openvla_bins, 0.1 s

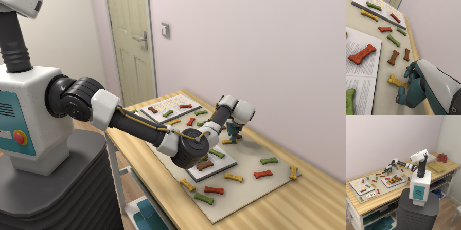R 257 104 1179, 5 86 50, -2 -50 86, 15, tips 17 26 106, 17 68 108, 6 43 74, -10 40 66, -21 39 59. Base. Camera 734, -5 -86 -51

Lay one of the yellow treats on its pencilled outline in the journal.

128 130 129 128 129 127 41 128 128 128 128 128 128 128 128 128 128 128 128 128 128 128 128 128 128
